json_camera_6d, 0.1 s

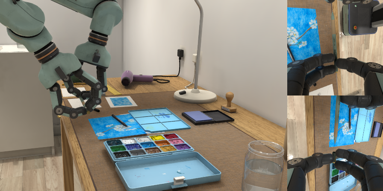R -154 41 934, 49 78 38, 81 -57 12, 2, tips 0 -15 160, 15 10 161, -15 10 160. L -200 4 1069, -31 94 16, -90 -24 -37, 0, tips 0 13 159, 15 -10 160, -15 -9 160. Camera 381, 2 -96 -26
{"right": {"position": [-0.154, 0.041, 0.934], "rotation": [-0.314, -0.254, 0.915, 0.815, -0.567, 0.122], "gripper": 0.002, "thumb": [0.000, -0.015, 0.160], "index": [0.015, 0.010, 0.161], "middle": [-0.015, 0.010, 0.160]}, "left": {"position": [-0.200, 0.004, 1.069], "rotation": [0.311, 0.257, -0.915, -0.898, -0.236, -0.371], "gripper": 0.000, "thumb": [0.000, 0.013, 0.159], "index": [0.015, -0.010, 0.160], "middle": [-0.015, -0.009, 0.160]}}

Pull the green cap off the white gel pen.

{"right": {"position": [-0.153, 0.040, 0.935], "rotation": [-0.314, -0.253, 0.915, 0.814, -0.568, 0.122], "gripper": 0.000, "thumb": [0.000, 0.004, 0.146], "index": [0.015, -0.005, 0.151], "middle": [-0.015, -0.004, 0.153]}, "left": {"position": [-0.200, 0.004, 1.069], "rotation": [0.311, 0.257, -0.915, -0.898, -0.235, -0.371], "gripper": 0.001, "thumb": [0.000, -0.004, 0.148], "index": [0.015, 0.005, 0.151], "middle": [-0.015, 0.006, 0.151]}}
